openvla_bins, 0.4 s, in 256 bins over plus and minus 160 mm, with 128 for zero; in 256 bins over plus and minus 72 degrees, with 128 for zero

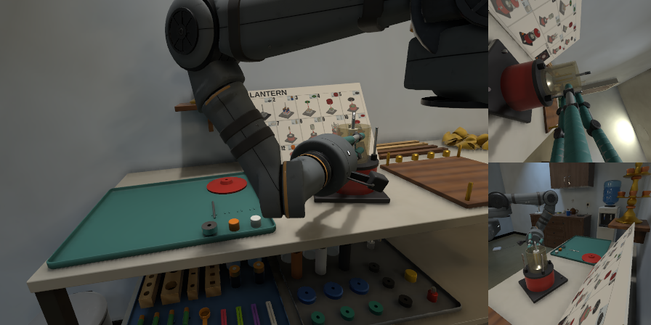R 248 -42 548, 66 -27 70, -44 -90 7, 22. Base. Camera 286, -7 -95 -30

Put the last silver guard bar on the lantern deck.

118 133 120 127 128 128 43 128 128 128
